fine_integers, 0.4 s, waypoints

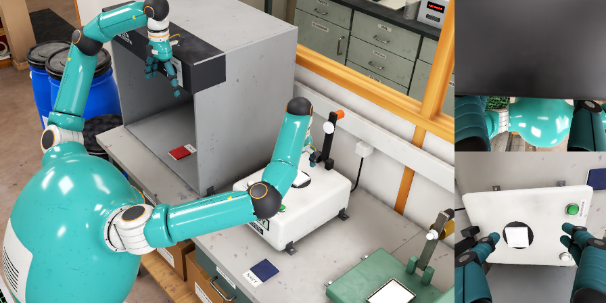R 589 -285 214, 9 0 -100, -100 0 -9, 101, tips 0 -60 146, 12 59 147, -12 58 147. L 361 90 439, 0 0 -100, 0 -100 0, 126, tips 0 75 145, 12 -74 147, -12 -74 147. Camera -303 -1089 1191, 49 63 -60, 79 -61 -1
58935,-28454,21367,-21697,21777,-1029,10104,0,-5965,14561,1152,5872,14652,-1151,5825,14700,36116,8953,43864,31401,-2,4,12610,0,7515,14544,1151,-7409,14653,-1152,-7409,14653

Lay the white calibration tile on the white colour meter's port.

55591,-31877,24485,-21324,21443,-1651,10133,0,-5987,14556,1152,5846,14717,-1151,5862,14694,36086,8963,43866,31413,-7,8,12610,0,7515,14544,1151,-7409,14653,-1152,-7409,14653
